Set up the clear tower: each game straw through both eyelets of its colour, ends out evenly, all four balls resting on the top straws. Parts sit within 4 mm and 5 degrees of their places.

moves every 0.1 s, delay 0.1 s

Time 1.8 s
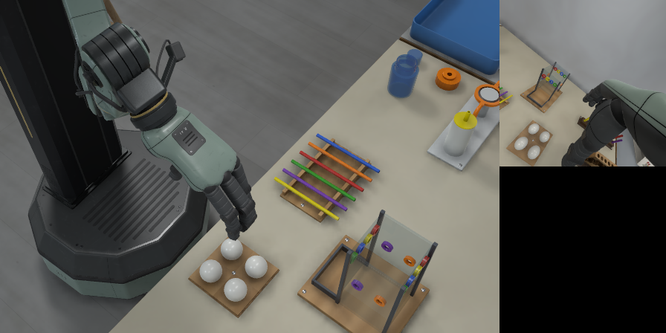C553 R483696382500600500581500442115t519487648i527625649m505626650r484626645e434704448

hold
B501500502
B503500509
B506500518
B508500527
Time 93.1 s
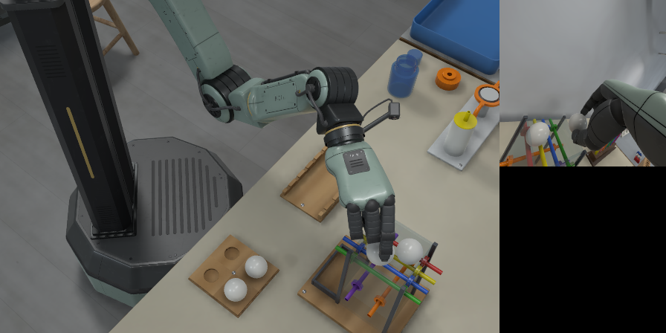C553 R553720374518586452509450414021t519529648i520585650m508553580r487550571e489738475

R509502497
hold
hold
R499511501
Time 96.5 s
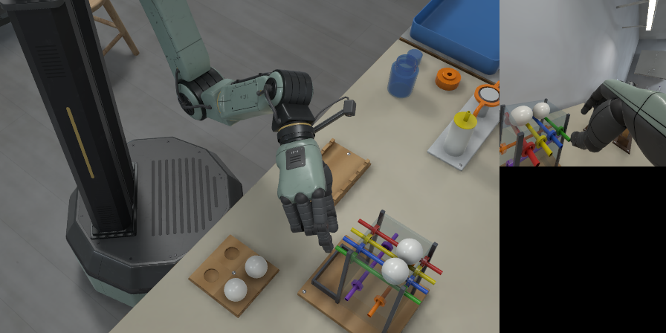C553 R529731386535577447474453415027t520524649i520589650m508552589r487549579e470755491

R459529519500510487500
R461532518500509488500m500500501
R462534517501509488500
R463535517501509489500
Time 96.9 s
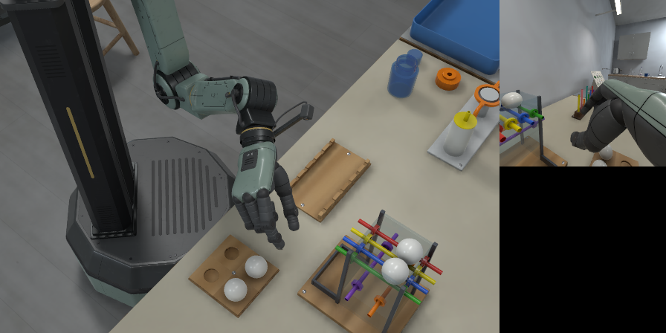C553 R509745395542569441451462421027t520524648i520589650m508552590r487549579e451765511

R468537514500507490500
R476540510500506492500
R485539505500504495500
R494534500
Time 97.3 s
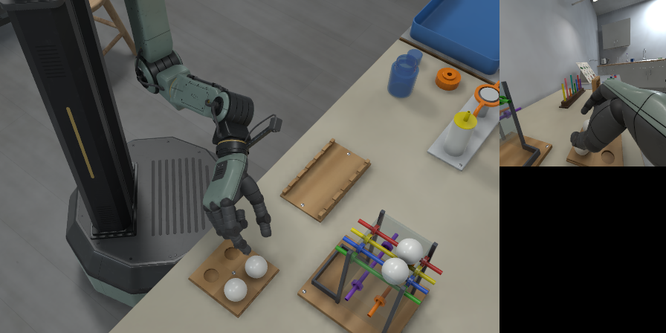C553 R498760399545564437441469426027t520524648i520589650m508552590r487549579e441767522

R499523498
R501510499
hold
R500500500
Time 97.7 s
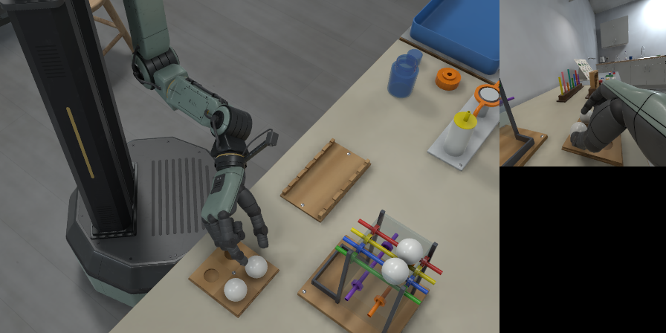C553 R498768399545563437440469426027t520524648i520589650m508552590r487549579e439767526

hold
R500503499
R501510497
R502515495
R502514495
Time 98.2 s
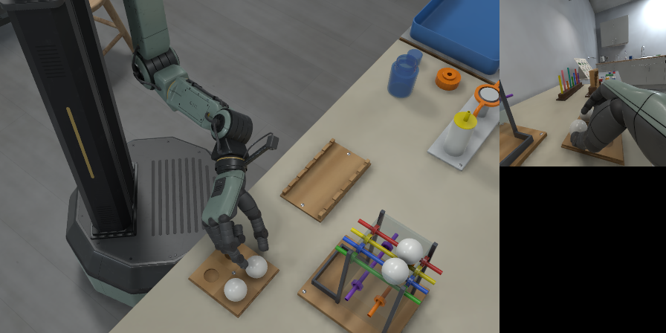C553 R498772398545563437440469426027t520524648i520589650m508552590r487549579e439767525

R501510497
hold
R500500500
R500500500
hold
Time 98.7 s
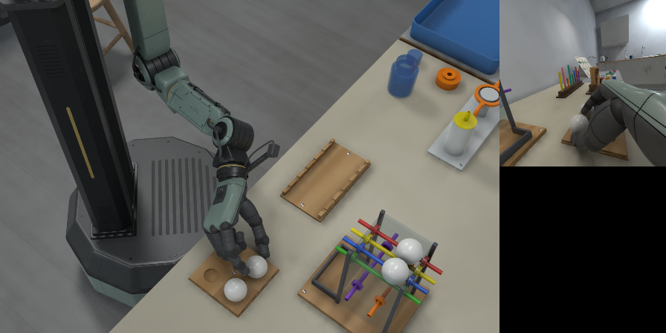C553 R499775397545563437440469426027t520524648i520589650m508552590r487549579e439767525

Rt500503500i500496500
Rt500504500i500495500
Rt500504500i500495500
Rt500504500i501495500
Rt500501500i500497500
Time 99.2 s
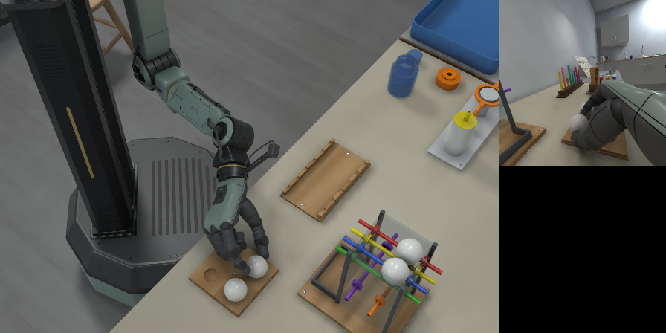C553 R499775397545563437440469426022t520527649i520585650m508552590r487549579e439767525

Rt500504499i500495499m500500497r500500497
Rm500499496r500500496
Rt500506499i501493499m500500496
Ri501494499m500500496r500500497
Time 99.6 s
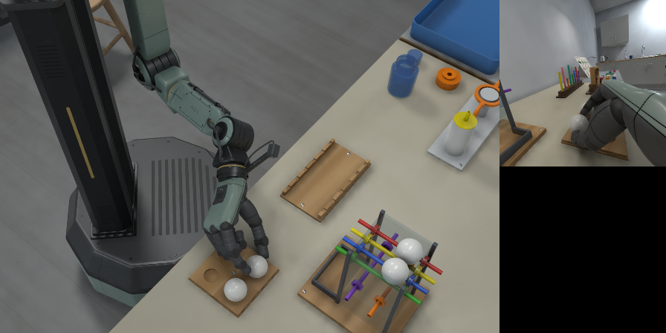C553 R499775397545563437440469426021t520527648i520584650m508552586r487549576e439767525

Rm500500496r500500497
R500491500m500500496r500501497
R501476500501501500500
R506463498501502501500
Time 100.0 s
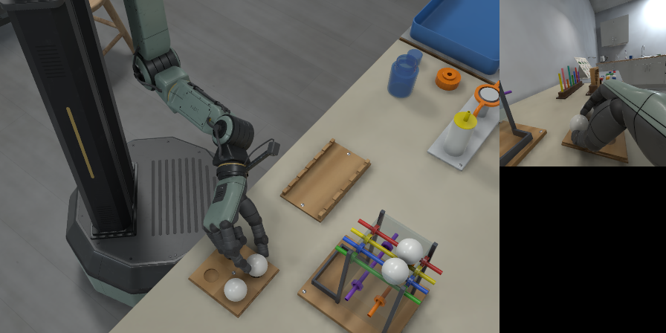C553 R499770397544564437440469426021t520527648i520584650m508552581r487549572e440767524

R512457496501503503500m500501499r500501499
R520455494502505505500
R527457492503508506500
R531459490503509506500
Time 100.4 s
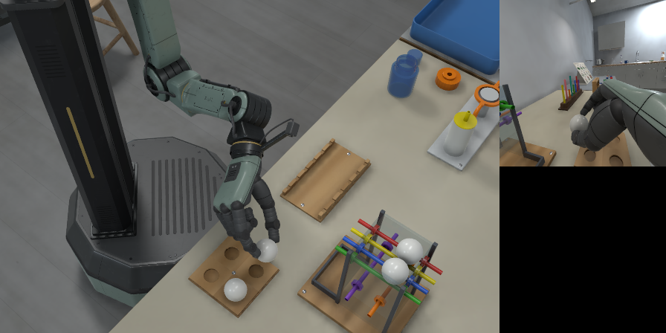C553 R505753395537567436437468430022t519527648i520584650m508553580r487550572e448766515

R532460490503509507500
R532460491503509507500
R532460491503509506500
R532462490503509506500
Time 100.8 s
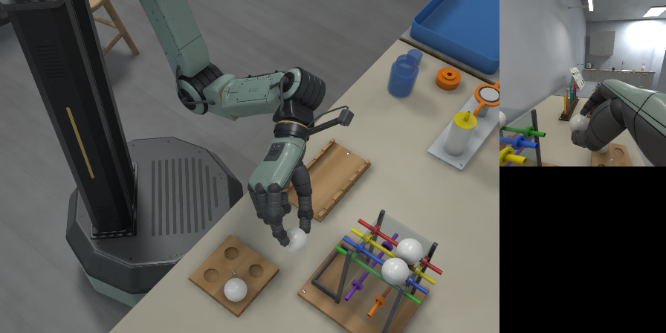C553 R518735390521573435431464438022t519527648i520584650m508553580r487550572e469758498

R536466489503508506500
R541471487503507505500
R543481486502505504500
R543490486501503503500
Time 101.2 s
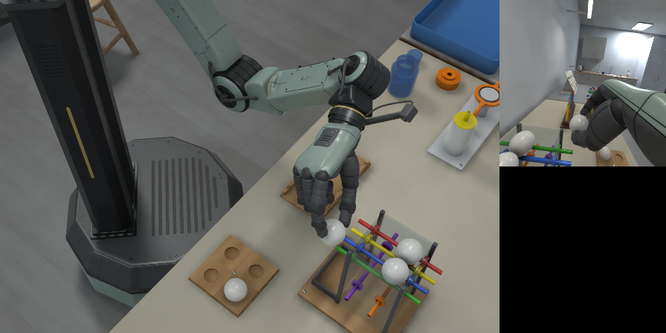C553 R534721385506577436426460445022t519527648i520584650m508553580r487550572e491742485

R537497488
R529502491500500500500
R516503495
hold
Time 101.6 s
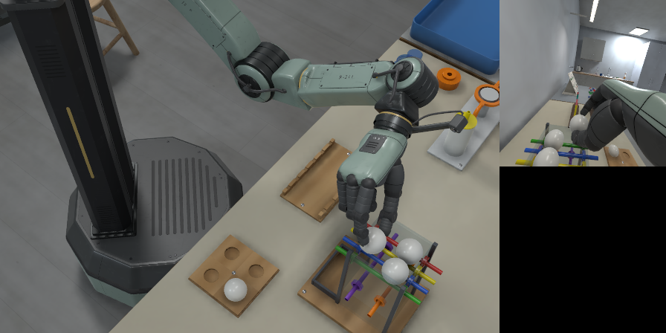C553 R549721380502578437426459447022t519527648i520584650m508553580r487550572e504729480

hold
R499500500
R500502500
R500509501
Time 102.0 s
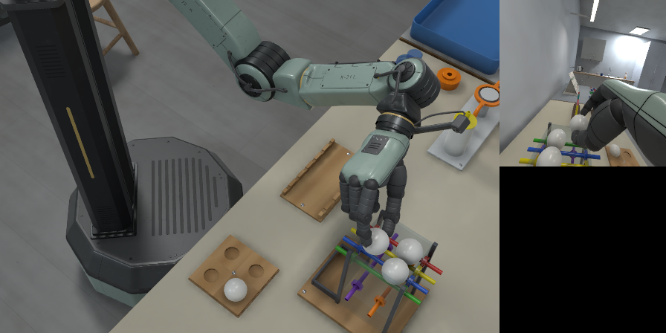C553 R550721380503577437426459446022t519527648i520584650m508553580r487550572e504728480

R499517501
R500517500t501506499
R500514500
R500512501
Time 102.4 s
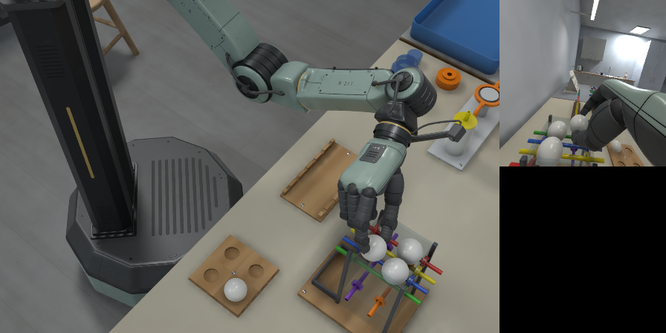C553 R549728380503577437426459446022t520527648i520584650m508553580r487550572e502731482

R500510501
R500506500
hold
hold
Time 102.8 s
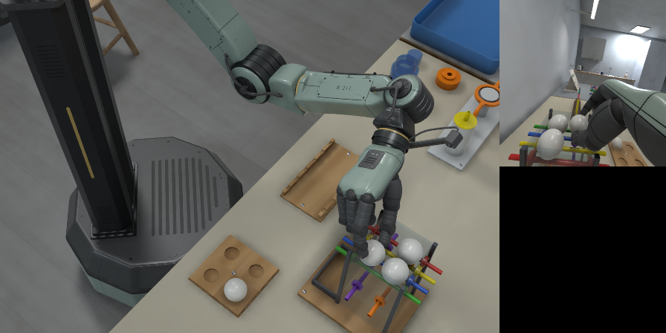C553 R549731380503577437426459446022t520527648i520584650m508553580r487550572e502732482

Rt501504499i500496499
Rt500502500i500499500
Rt500499500i500501500
hold
Rt500499500i500501500
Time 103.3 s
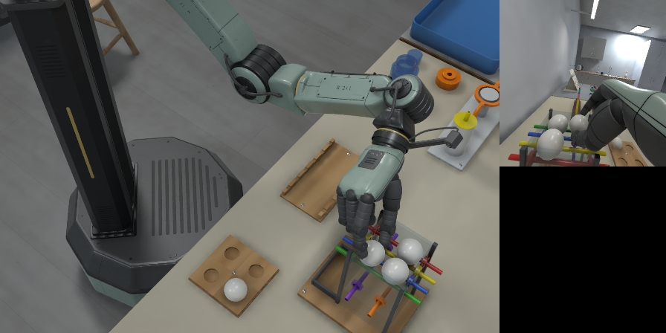C553 R549731380503577437426459446024t520526649i520585650m508553580r487550572e502732482

Rt500499500i500501500
Rt500498500i500503500m500500503r500499502
Rt500499500m500499505r500499505
Ri500501500m500500507r500499506
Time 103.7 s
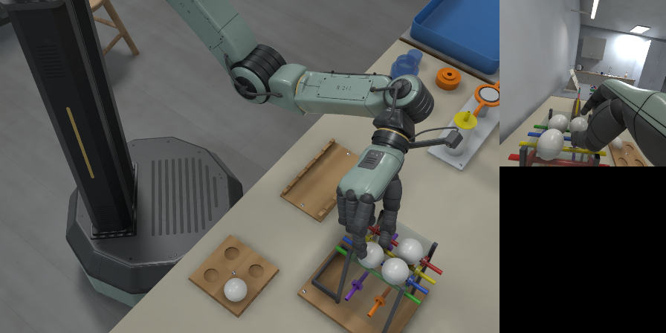C553 R549731380503577437426459446026t520525649i520587650m508552583r487549574e502732482

Rr500499505
hold
Rm500500502r500500502
Rr500500501
R499497500t500499500i500501500
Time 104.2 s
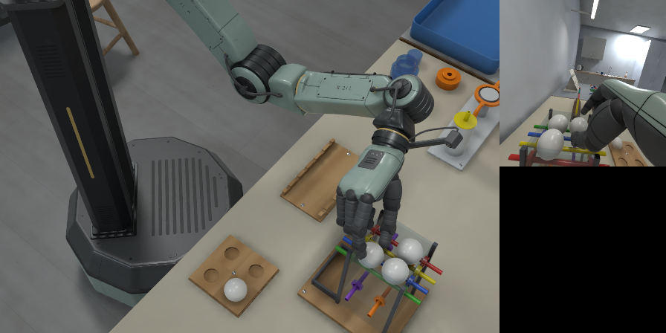C553 R549731380503577437426459446026t520525649i520588650m508552589r487549579e502732482

R496484501
R491474501500499499500
R478487502499496497500m500500501
R465508504498494496500
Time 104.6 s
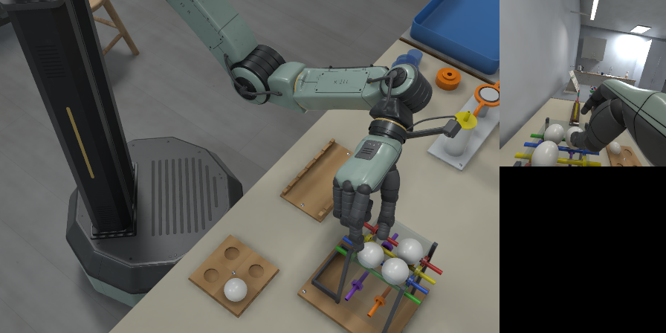C553 R545724381507577437427461444027t520524649i520588650m508552589r487549579e499734482

R458520505497494495500
R454525505497494495500t495501500
R449533506498493497500t489502501
R447537505498492497500t483502500
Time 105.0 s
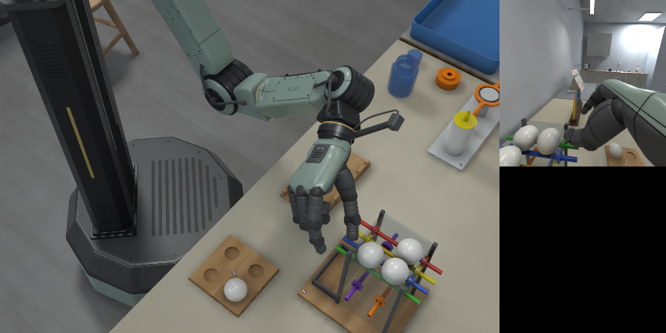C553 R526734383520573435430464438028t523523649i520589650m508552590r487549579e479751490

R450529505497492495500t496501500
R451528507497492495500
R451528507497492495500
R451529505497493495500
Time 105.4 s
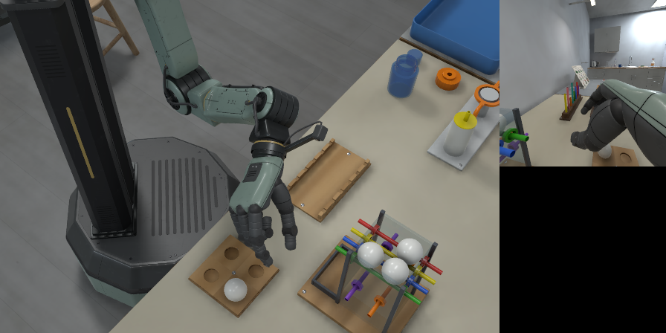C553 R504747386534569436436467431027t519524649i520589650m508552590r487549579e456763504

R455531504498493495500
R462535503498494495500
R474537501498496497500
R489534499
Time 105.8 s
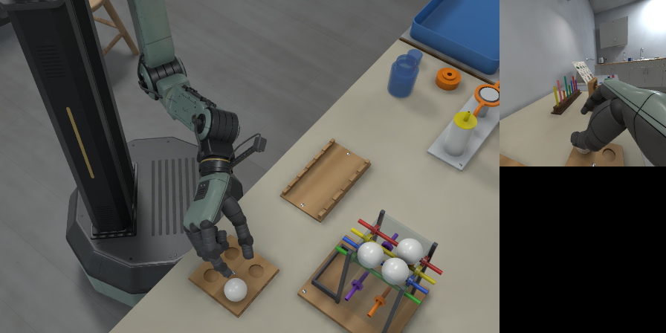C553 R489759387544564437440469426027t519524649i520589650m508552590r487549579e444767516

R498526498
R500513498
R500503500
hold
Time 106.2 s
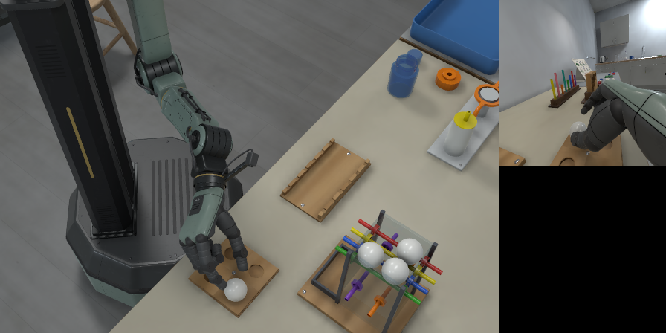C553 R488768386545564437440469426027t519524649i520589650m508552590r487549579e441767521

hold
R501507497
R502514495
R502515495
